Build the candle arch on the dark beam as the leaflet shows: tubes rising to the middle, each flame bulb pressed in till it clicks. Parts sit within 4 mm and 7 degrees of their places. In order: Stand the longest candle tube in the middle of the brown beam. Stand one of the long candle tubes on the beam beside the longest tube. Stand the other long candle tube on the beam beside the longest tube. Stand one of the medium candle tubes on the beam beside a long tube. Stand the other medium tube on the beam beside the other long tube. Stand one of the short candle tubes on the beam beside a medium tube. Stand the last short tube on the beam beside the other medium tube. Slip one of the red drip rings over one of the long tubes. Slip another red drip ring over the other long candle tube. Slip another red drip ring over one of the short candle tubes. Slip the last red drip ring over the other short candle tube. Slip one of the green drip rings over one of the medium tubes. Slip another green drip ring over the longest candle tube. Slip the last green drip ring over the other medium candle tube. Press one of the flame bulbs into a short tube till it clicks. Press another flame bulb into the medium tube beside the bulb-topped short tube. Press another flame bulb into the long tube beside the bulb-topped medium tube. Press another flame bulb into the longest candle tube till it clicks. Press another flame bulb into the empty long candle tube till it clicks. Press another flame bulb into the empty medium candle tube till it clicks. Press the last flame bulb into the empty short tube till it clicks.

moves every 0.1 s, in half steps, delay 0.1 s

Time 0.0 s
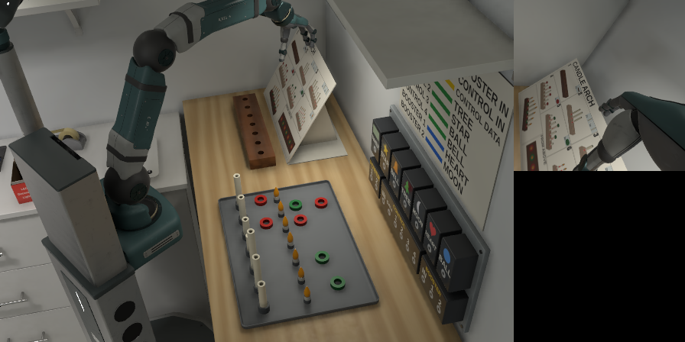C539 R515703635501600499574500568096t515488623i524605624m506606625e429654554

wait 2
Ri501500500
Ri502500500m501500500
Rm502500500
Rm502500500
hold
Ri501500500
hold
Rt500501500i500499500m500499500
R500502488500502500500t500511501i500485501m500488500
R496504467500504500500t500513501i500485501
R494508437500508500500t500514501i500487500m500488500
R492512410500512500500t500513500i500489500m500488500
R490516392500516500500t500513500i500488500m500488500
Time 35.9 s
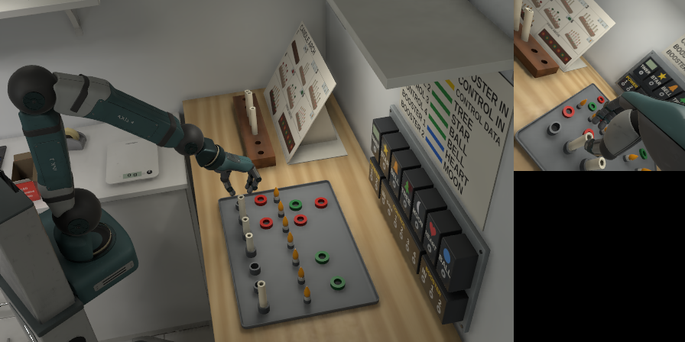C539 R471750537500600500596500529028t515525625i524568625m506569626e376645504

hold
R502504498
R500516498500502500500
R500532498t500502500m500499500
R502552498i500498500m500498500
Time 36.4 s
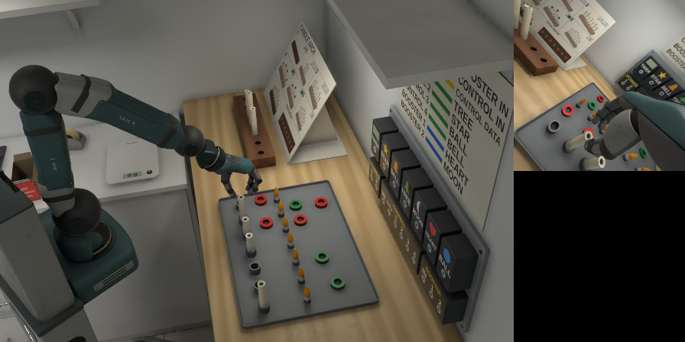C539 R471752536500600500596500528028t515525625i524568625m506569626e378645505

R500566498t500507500i500494500m500494500
R500560500i500489500m500489500
R500544500t500505500i500495500m500494500
R500522500t500505500i500494500m500494500
Rt500502499i500498499m500499499
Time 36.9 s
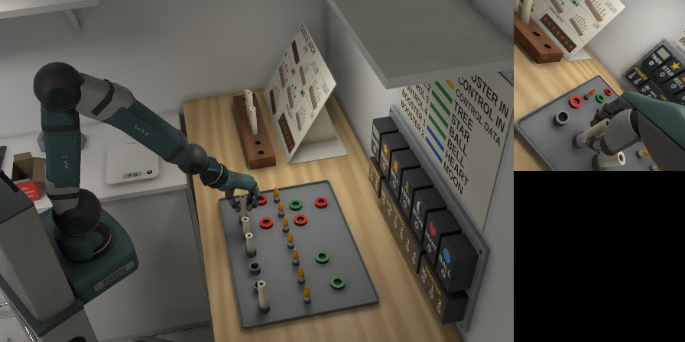C539 R471765536500600500596500528013t515531625i524560626m506560626e389647508

R500500500
hold
R500498500
R500482500
R500464502
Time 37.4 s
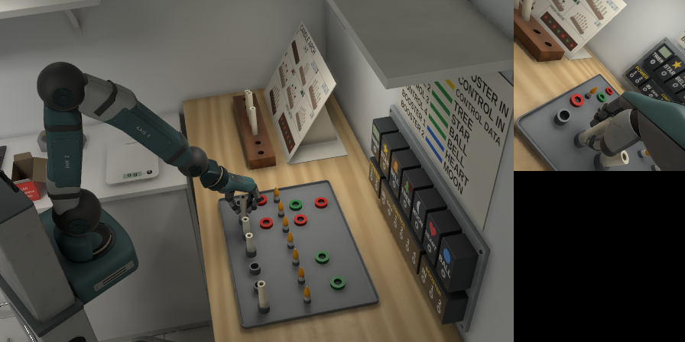C539 R471765536500600500596500528013t515531624i524559625m506559625e388646508

R499456512500496500500
R495460528500492500500
R491464557500484500500
R483466587500476500500
R477472606500472500500
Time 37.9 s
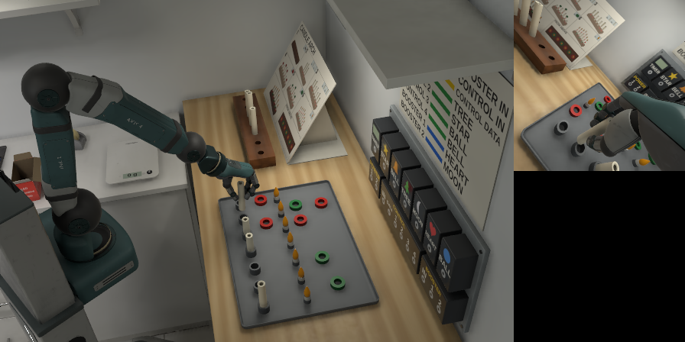C539 R469754547500600500592500538013t515532624i524559625m506559625e381645507

R476474614500472500500
R476476616502472502500
R473480618502472502500
R475482620502472500500
R475484620502474500500
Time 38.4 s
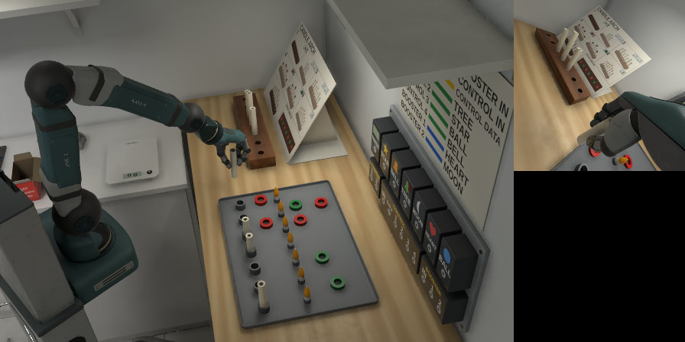C539 R464748575500600499580500560013t515532624i524559625m506559625e385646512

R477484620502476500500
R479486620502478500500
R481488621502480500500
R483490621502480500500
R487490619502482500500
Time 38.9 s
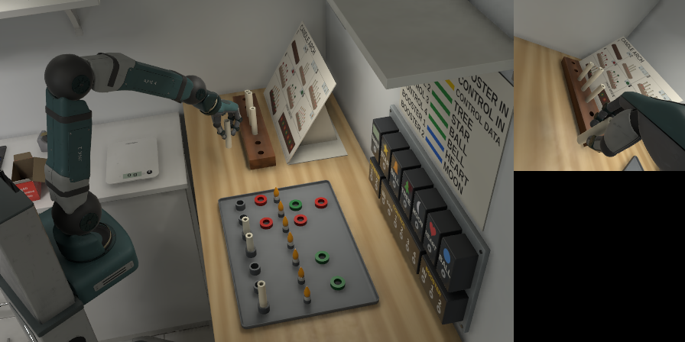C539 R460744605500600499566500575013t515532624i524559625m506559625e392649524

R489492620502484500500
R493496620502486500500
R499498621502488500500
R508500618502488500500
R514502617502490498500
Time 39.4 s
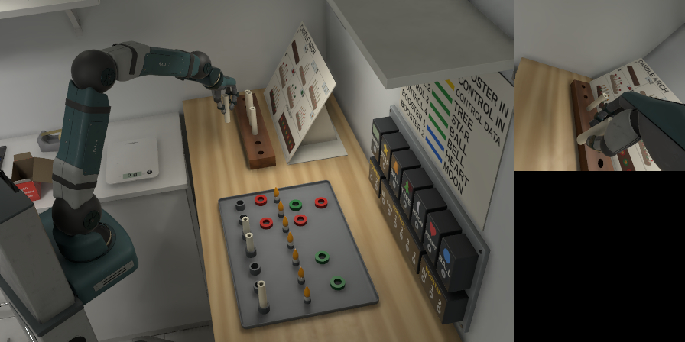C539 R460743633500600499557501582013t515532624i524559625m506559625e400658542

R524508616502492500500
R533514611502496500500
R546524600
R554532585
R545538558
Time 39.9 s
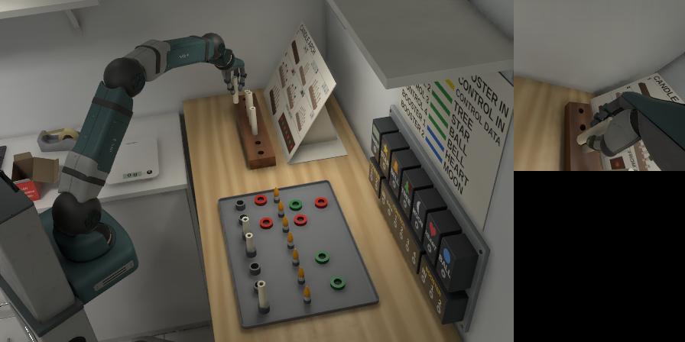C539 R470747662499600499553501585013t515532624i524559625m506559625e411680562

R531538530502502498500
R517522510
hold
R502502500
hold
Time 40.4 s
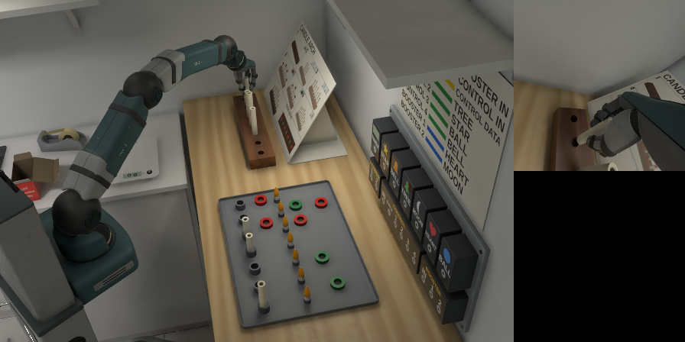C539 R474752666500600500554500584013t515532624i524559625m506559625e414687566

R500502500
R500510500
R498520500
R498526500
R498524500
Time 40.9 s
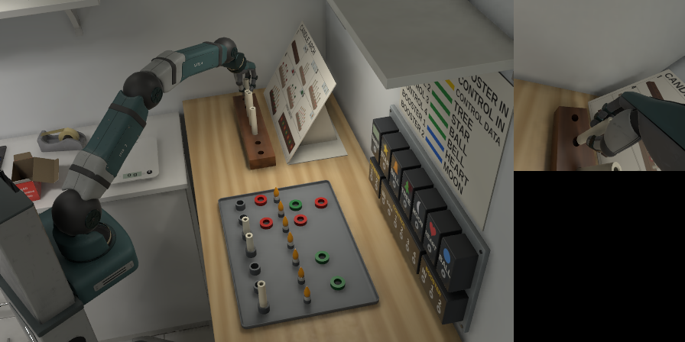C539 R474755666500600500554500584013t515532624i524559625m506559625e414688566

R500522500
R500520500
R500512500
hold
hold
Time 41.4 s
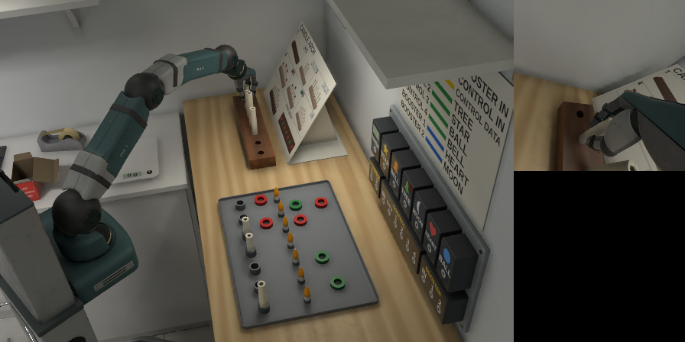C539 R473760666500600500554500584013t515532624i524559625m506559625e415689567

R500512500
R500522500t501501500i500499500
R500518500i500499500
Rt500499500i500501500m500501500
Rt500497500i500503500m500504500
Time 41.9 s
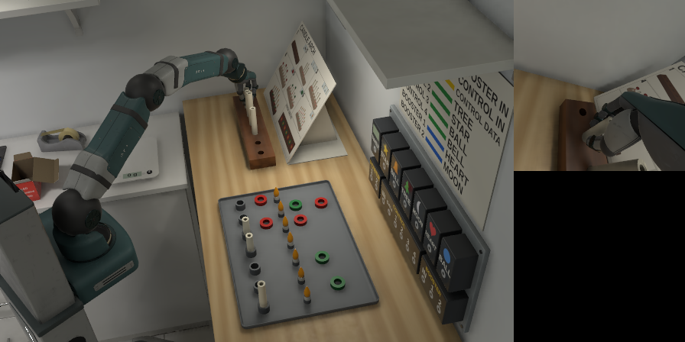C539 R473763666500600500554500584013t515531624i524560625m506559625e415690567

R500500500i500503500
Ri500504500m500504500
hold
Rm500502500
R500496500t500497500i500504500m500505500
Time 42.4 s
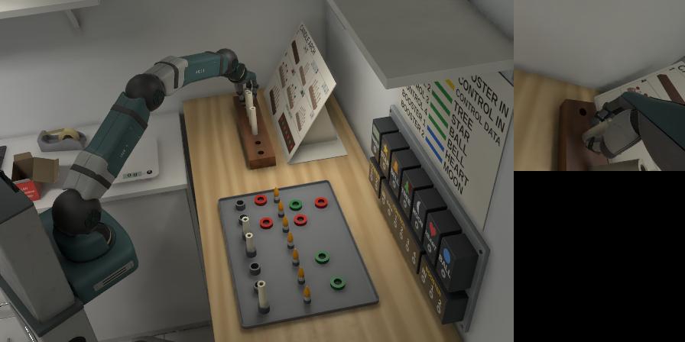C539 R473763666500600500554500584021t515528624i524564625m506564625e415690567

R500480500
R500458498
R500430498
R501408494i499501500
R500406480500502500500
